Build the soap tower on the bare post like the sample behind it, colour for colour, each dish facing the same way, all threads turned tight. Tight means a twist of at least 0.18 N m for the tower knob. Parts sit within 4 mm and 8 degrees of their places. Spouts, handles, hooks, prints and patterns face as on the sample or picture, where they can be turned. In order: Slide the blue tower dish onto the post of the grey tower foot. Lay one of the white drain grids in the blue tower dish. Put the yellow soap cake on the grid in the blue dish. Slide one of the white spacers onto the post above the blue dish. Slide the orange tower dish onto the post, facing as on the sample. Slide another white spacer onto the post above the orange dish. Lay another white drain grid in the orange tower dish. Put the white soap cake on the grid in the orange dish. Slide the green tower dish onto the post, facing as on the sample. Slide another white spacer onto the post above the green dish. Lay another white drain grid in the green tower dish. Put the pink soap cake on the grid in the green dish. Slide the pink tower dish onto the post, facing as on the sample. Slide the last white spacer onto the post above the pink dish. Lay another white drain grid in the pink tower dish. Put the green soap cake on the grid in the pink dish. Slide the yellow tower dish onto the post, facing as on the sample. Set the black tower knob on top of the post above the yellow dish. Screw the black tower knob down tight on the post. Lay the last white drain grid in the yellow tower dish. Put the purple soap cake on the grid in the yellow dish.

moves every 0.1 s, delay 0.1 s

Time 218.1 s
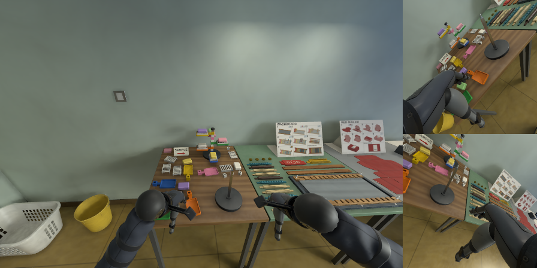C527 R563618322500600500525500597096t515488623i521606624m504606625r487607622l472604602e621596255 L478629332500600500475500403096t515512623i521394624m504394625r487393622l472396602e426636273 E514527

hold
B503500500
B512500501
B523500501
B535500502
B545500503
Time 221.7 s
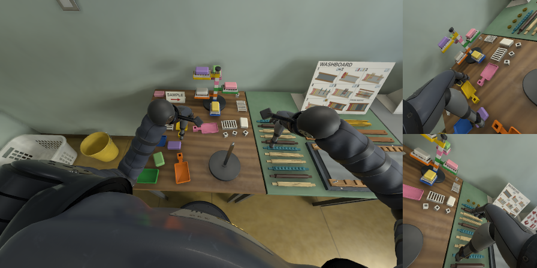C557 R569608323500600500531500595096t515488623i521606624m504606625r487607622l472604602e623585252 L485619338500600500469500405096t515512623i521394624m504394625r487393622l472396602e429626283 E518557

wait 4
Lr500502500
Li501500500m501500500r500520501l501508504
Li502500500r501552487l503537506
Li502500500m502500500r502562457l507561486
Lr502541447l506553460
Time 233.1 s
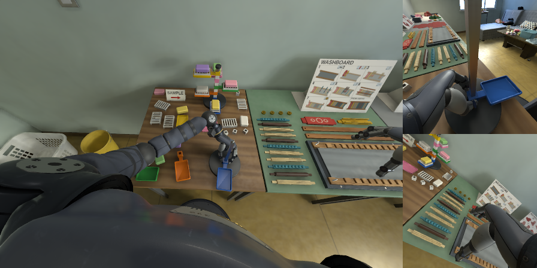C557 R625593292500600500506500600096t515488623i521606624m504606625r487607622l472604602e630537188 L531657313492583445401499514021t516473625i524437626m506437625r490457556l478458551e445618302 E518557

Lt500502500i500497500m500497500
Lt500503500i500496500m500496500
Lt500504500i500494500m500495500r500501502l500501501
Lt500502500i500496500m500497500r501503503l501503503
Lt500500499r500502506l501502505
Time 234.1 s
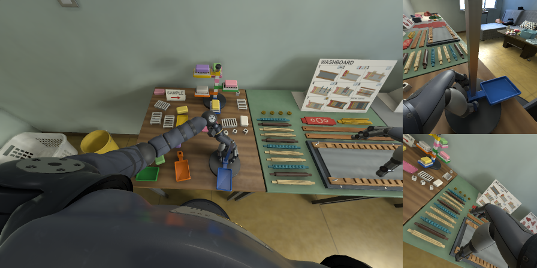C557 R625593292500600500506500600096t515488623i521606624m504606625r487607622l472604602e630537188 L531655314492583445401499514034t515478624i524429625m507429625r490460562l478460557e445617304 E518557

L484478526503499500500t500515500i500485500m500485500r500500502l500500501
L469483531505499499500r500500502
L455492533507498499500r500500502
L447498534509498499500l501501501
L445499534509498499500
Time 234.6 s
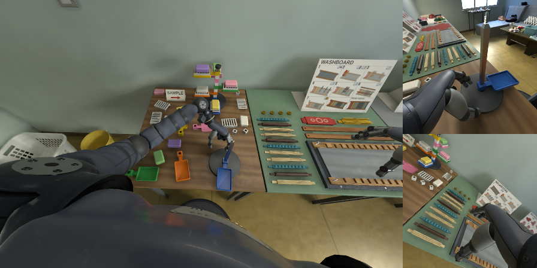C557 R625593292500600500506500600096t515488623i521606624m504606625r487607622l472604602e630537188 L513647331495589454401499510065t515493624i524414625m507413625r490460566l478460559e432612308 E518557

L445499534509498499500
L445500534509498499500
L446500534509498500500
L446500534509498500500
L445500534508498500500
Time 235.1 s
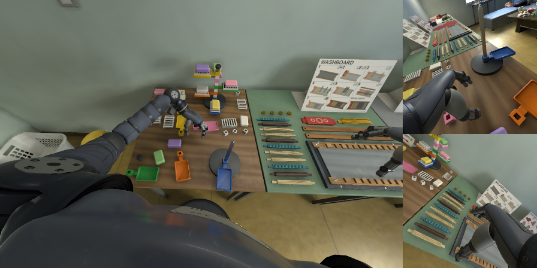C557 R625593292500600500506500600096t515488623i521606624m504606625r487607622l472604602e630537188 L487647348497595468400499507066t515494624i524413625m507413625r490460566l479461559e415605307 E518557

L445501534509498499500
L446501534509498500500
L446502533509498500500
L446502534509498500500
L446504534509498500500
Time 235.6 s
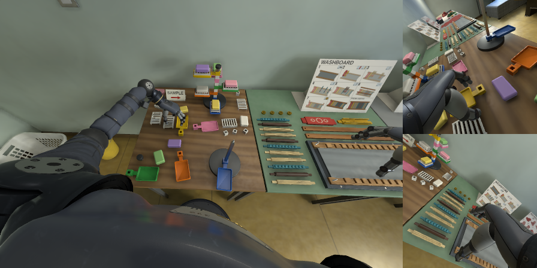C557 R625593292500600500506500600096t515488623i521606624m504606625r487607622l472604602e630537188 L454648369500599485400500502066t515494624i524413625m507413625r490460566l479461559e405598307 E518557

L448504533509498500500
L450505531509498500500
L458505526508498501500
L470504518505498501500
L484502510503499501500
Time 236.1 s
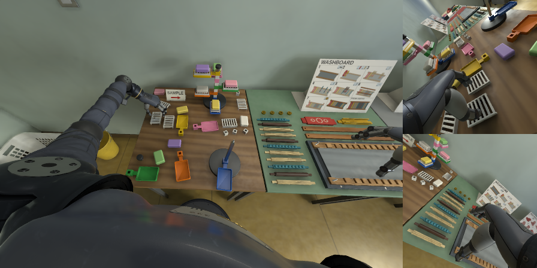C557 R625593292500600500506500600096t515488623i521606624m504606625r487607622l472604602e630537188 L432651384500600498400500499066t515494624i524413625m507413625r490460566l479461559e406593311 E518557

L494500504
hold
hold
hold
L500508500
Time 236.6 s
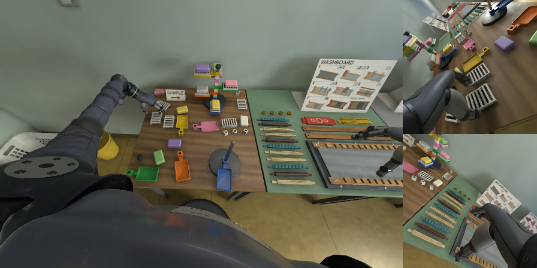C557 R625593292500600500506500600096t515488623i521606624m504606625r487607622l472604602e630537188 L429651385500600500400500498066t515494624i524413625m507413625r490460566l479461559e406592312 E518557

L500516501
L500520501
L500520501
L500517500
L500513500
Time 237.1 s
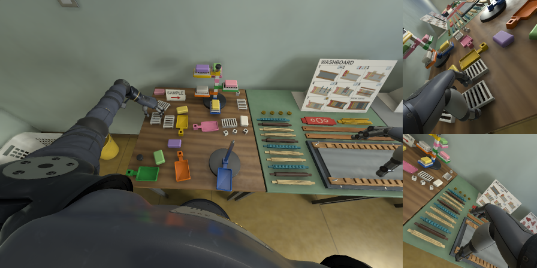C557 R625593292500600500506500600096t515488623i521606624m504606625r487607622l472604602e630537188 L429660386500600499400500498066t515494624i524413625m507413625r490460566l479461559e410594314 E518557

L500507500
hold
hold
Lt500495500i499506500m500504500
Lt500494500m500505500
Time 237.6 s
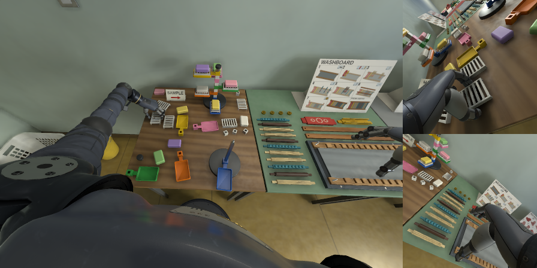C557 R625593292500600500506500600096t515488623i521606624m504606625r487607622l472604602e630537188 L429662386500600500400500498064t515493624i524415625m507414625r490460566l479461559e411594314 E518557

Li500506500m500505500
Lt500495500i500504500m500505500
Lt500497500i500502500m500502500
Lt501488499i499505500m500505499r500500498l500500498
Lt501479497i499509499m499508498r500500497
Lt502476496i499511499m499510497l501500497
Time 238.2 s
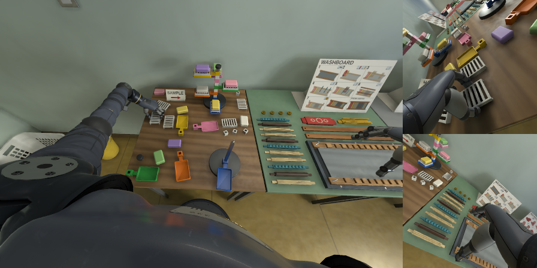C557 R625593292500600500506500600096t515488623i521606624m504606625r487607622l472604602e630537188 L429662386500600500400500498054t515488624i523419625m506419625r490460564l479461558e411594314 E518557

Lt501476496i499514498m500512497r500500497
Lr500500497l501499497
hold
Lt502476496i499513499r500500497l500500498
Ll500500498
L500498500t502477496m499511498r500499497l500500498
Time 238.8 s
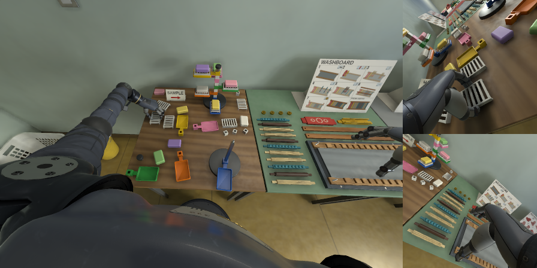C557 R625593292500600500506500600096t515488623i521606624m504606625r487607622l472604602e630537188 L429662386500600500400500498053t515487624i524420625m507419625r490460559l479460554e411594314 E518557

L500489500
L501479498i499512498r500499498l500499499
L507472489
L515472477500501500500t502478497r500499499l500499499e469502474
L524480462500502500500m500510498l500499499
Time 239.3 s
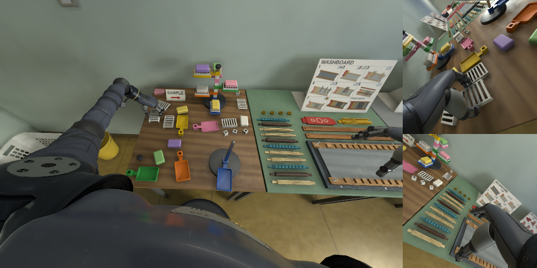C557 R625592292500600500506500600096t515488623i521606624m504606625r487607622l472604602e630537188 L433650379499600500400499499053t515488624i523420625m506420625r490458557l478459552e402594307 E518557

L531489452500502499500r499499499
L535495447500502499500t502479497i499511499r499499499
L536496446500502499500
L536496446499502499500
L536495446499502499500
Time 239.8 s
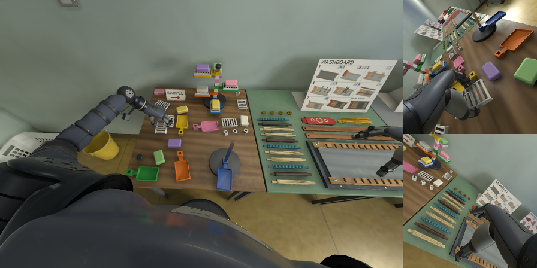C557 R625592292500600500506500600096t515488623i521606624m504606625r487607622l472604602e630537188 L450647354499600500400499502053t515488624i523420625m506420625r490458556l478458551e388595289 E518557

L536496447
L535496447500502500500
L535496447
L536495447500502499500
L538495448499502499500
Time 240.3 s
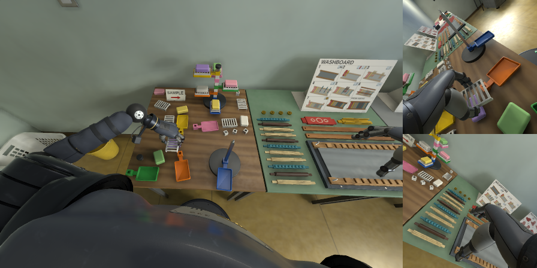C557 R625592292500600500506500600096t515488623i521606624m504606625r487607622l472604602e630537188 L469645325500600501400500505053t515488624i523420625m506420625r490458556l478458551e384595280 E518557

L540496450499503500500
L544497455
L548497459500502499500e533536497
L552497464500502499500e543541498
L555497468500502500500e552541502
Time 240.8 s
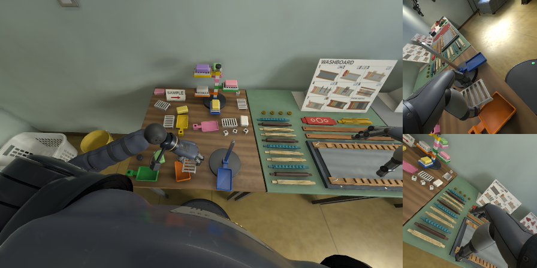C557 R625592292500600500506500600096t515488623i521606624m504606625r487607622l472604602e630537188 L493644302500600500400500509053t515488624i523420625m506420625r490458556l478458551e398611278 E518557

L558498474500502500500e559537506
L560500479e562531506
L557504485500502500500e558524504
L549509489
L531515493
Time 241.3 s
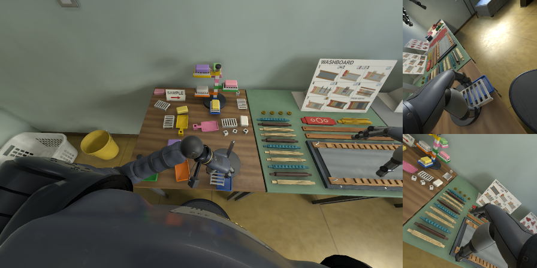C557 R625593292500600500506500600096t515488623i521606624m504606625r487607622l472604602e630537188 L525646291499600500401499513053t515488624i523420625m506420625r490458556l478458551e428626281 E518557

L514517497500500499500
L503512499
hold
hold
hold
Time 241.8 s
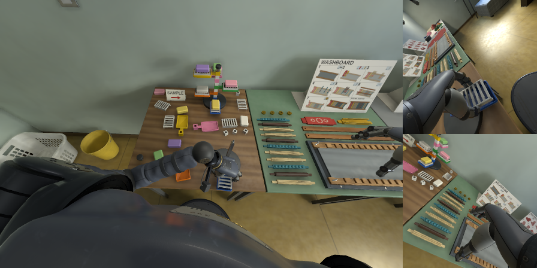C557 R625592292500600500506500600096t515488623i521606624m504606625r487607622l472604602e631537188 L527650290500600500401500513053t515488624i523420625m506420625r490458556l478458551e431627279 E518557

L500503500500500499500
L500507500500501498500
L499509500
L499509499
L500509499
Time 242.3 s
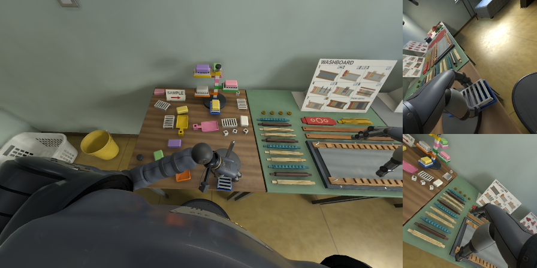C557 R625592292500600500506500600096t515488623i521606624m504606625r487607622l472604602e630537188 L527653290502600500401502513053t515488624i523420625m506420625r490458556l478458551e429627278 E518557

L500508500
L500504500501500500500
Lt501480497m500509499
hold
hold
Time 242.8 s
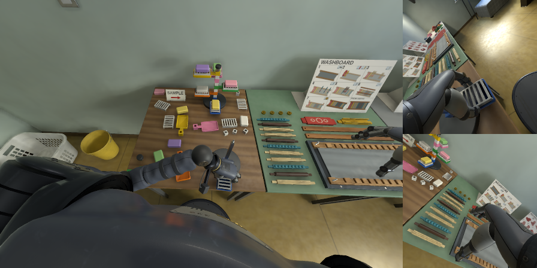C557 R625593292500600500506500600096t515488623i521606624m504606625r487607622l472604602e630537188 L527655290502600501401502513053t515488624i523420625m507420625r490458556l478458551e429627278 E518557

Lt500490499i500505499m500504499
Lt500499500i500500501m500500499
Lt500501500i500498500m500498500
Lt500502500i500497500m500497500
Lt500503500i500496500m500496501
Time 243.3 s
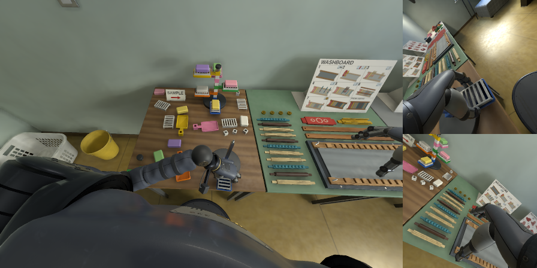C557 R625593292500600500506500600096t515488623i521606624m504606625r487607622l472604602e630537188 L527655290502600501401502513057t515490624i524418625m507418625r490458556l478458551e429627277 E518557

Lt500503500i500497500
L500501501m500496501
Lt500501500m500499500r500500503l500501503
L499494500t500504500i500496500m500496500r500501503
L498484500t500503500r500502507l501503504
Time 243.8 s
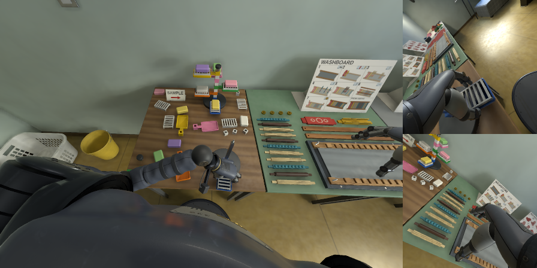C557 R625593292500600500506500600096t515488623i521606624m504606625r487607622l472604602e630537188 L527655290501600501401501513065t515493624i524414626m507414626r490458558l478459553e428627278 E518557

L493477503500497500500t500496500i500502500m500502500r500502508l501502506
L485477508499493500500t500487500i500508500m500508499r500501504l501501504
L473484514499489500500t500495500i500504500m500504500r500500503l500500504
L461492520500485500500t500493500i500503500m500504500r500500501l500499501e465492488
L453498526500480500500t500503500i500499500m500499500l500500501
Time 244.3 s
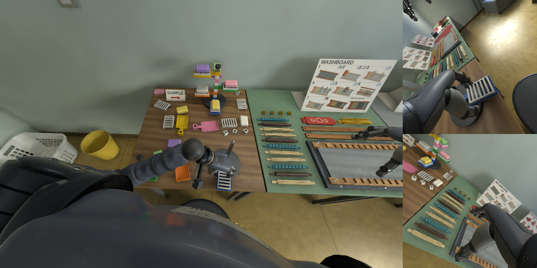C557 R625593292500600500506500600096t515488623i521606624m504606625r487607622l472604602e630537188 L516645296502600500400502498054t515487624i524418626m507417625r490460566l478461559e419624277 E518557

L450501531500477501500t500503500
L452502537500475501500
L457502543500474501500
L465502549500474501500
L472503553500473500500
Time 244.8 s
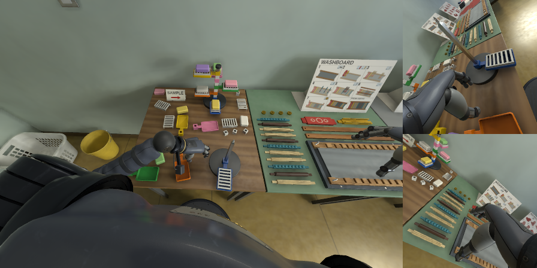C557 R625592292500600500506500600096t515488623i521606624m504606625r487607622l472604602e630537188 L491646320501600500414501449057t515489624i524417626m507417625r490460566l478461559e402617270 E518557

L478504557501473500500e512508501
L483504559500473501500
L486504560500473501500
L486504560500473501500
L486504560501473500500
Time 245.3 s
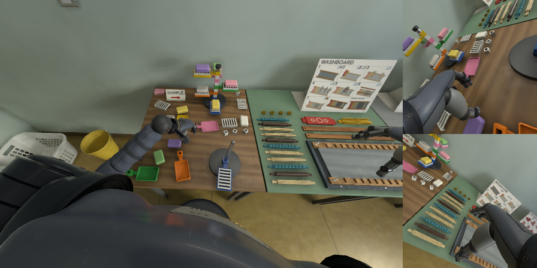C557 R625592292500600500506500600096t515488623i521606624m504606625r487607622l472604602e630537188 L482648348500600500445500417058t515489624i524417626m507417625r490460566l478461559e412621276 E518557

L486503560501473500500
L486504560500473501500
L487504560500473501500
L487504560501473500500
L488503558501474500500
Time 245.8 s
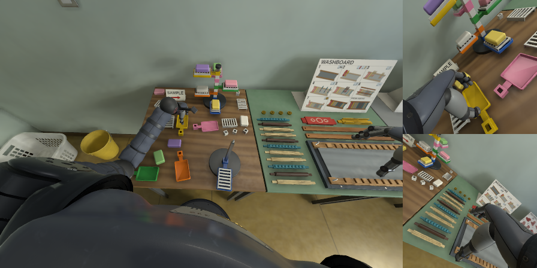C557 R625592292500600500506500600096t515488623i521606624m504606625r487607622l472604602e630537188 L474650380501600500492500400058t515489624i524417626m507417625r490460566l478461559e429622290 E518557

L489502552500476501500
L491502544500480501500
L494502533501485501500
L496501522501491501500
L499500512501495500500
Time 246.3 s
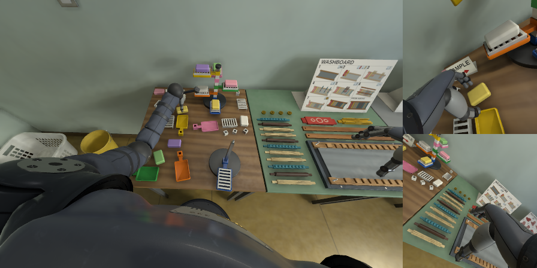C557 R625592292500600500506500600096t515488623i521606624m504606625r487607622l472604602e630537188 L469652402500600499526499403058t515489624i524417626m507417625r490460566l478461559e442616304 E518557

L500499505
hold
hold
L500500500
L500504500
L500512500
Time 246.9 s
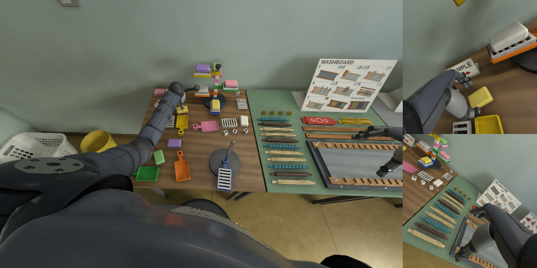C557 R625592292500600500506500600096t515488623i521606624m504606625r487607622l472604602e630537188 L469652402501600500527500404058t515489624i524417626m507417625r490460566l478461559e443616305 E518557

L500518500
L500520500
L500518500
L500515499
L500510499
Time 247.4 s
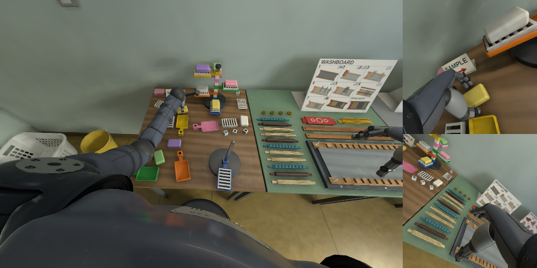C557 R625592292500600500506500600096t515488623i521606624m504606625r487607622l472604602e630537188 L469661403500600500526500404058t515489624i524417626m507417625r490460566l478461559e444617304 E518557

L500505500
hold
hold
L500499500500500501500t500491500i500508500m500508500
Lt500497500i500501500m500501500
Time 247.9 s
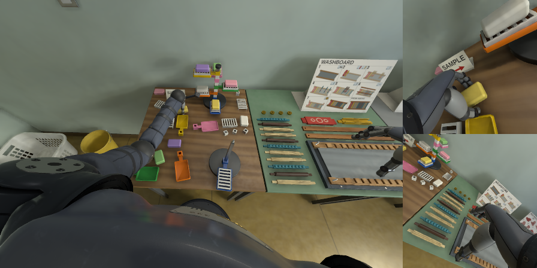C557 R625592292500600500506500600096t515488623i521606624m504606625r487607622l472604602e630537188 L469663402500600500527500404057t515489624i524417626m507417625r490460566l478461559e444617304 E518557

Lt501490499i500504499m500504499r500500499l501499499
Lt500496500i500506500m500505500r500500501l501500500
Li500505500m500505500
Lt500502500i500499500m500501500r500500501
Lt501491498i500502499m500501499r500500499l500500499
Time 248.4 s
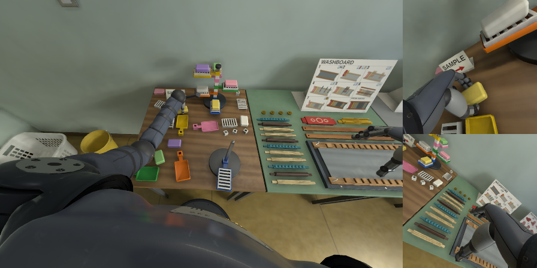C557 R625592292500600500506500600096t515488623i521606624m504606625r487607622l472604602e630537188 L469662403500600500527500404044t515483625i524424626m507424625r490460566l479461559e444617304 E518557

Lt501481497i499507499m499505499r500500497l500500498
Lt502476495i499511498m499509498l501500497
Lt501479495r500500497
Lt502479495i499514498m500512497r500500497l501499497
Lr500500497
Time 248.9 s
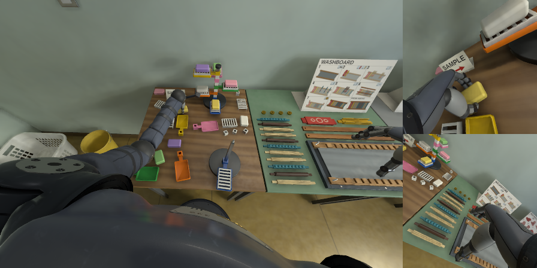C557 R625592292500600500506500600096t515488623i521606624m504606625r487607622l472604602e630537188 L469662402500600500527500404041t515479624i524423625m506423625r490460562l479461556e444617304 E518557

Lr500500497l500500498
Lt502478494r500500497l500500498
hold
L500495500r500499497l500499498
L500484500
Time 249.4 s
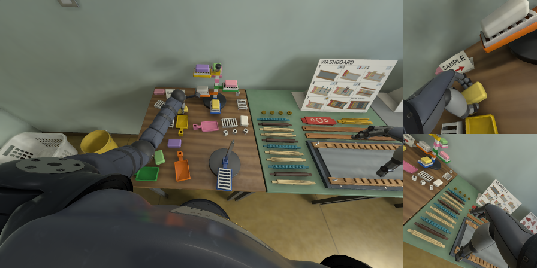C557 R625592292500600500506500600096t515488623i521606624m504606625r487607622l472604602e630537188 L469662402500600500526500404041t515480624i524424625m507424625r490460558l479460553e444617304 E518557

L501475496500502500500
L502470489500505499500r500499499l500499499
L504476478500509499500
L505486467500514500500e477510479
L507495455500520500500r499498499
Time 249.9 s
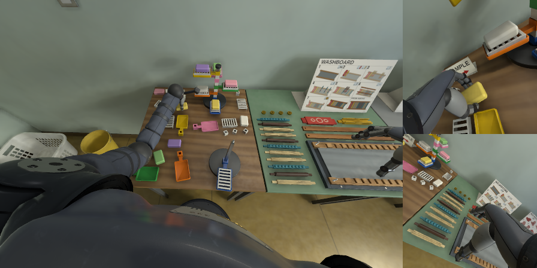C557 R625592292500600500506500600096t515488623i521606624m504606625r487607622l472604602e630537188 L470650396500600500517500401041t515480624i524424625m507424625r490459557l478459551e438619299 E518557

L510497447501524499500
L511497442500526499500
L512497440500527499500
L512497439500527499500
L511497439499527499500
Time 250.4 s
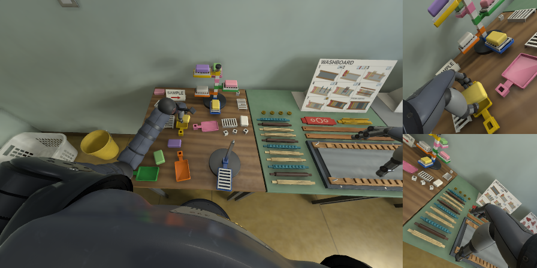C557 R625593292500600500506500600096t515488623i521606624m504606625r487607622l472604602e630537188 L476649367501600502472502404041t515480624i524424625m507424625r490457556l478459551e419623280 E518557

L511497440499527498500
L511497440499528498500
L511497439499528499500
L512497440499527499500
L513498441499527498500
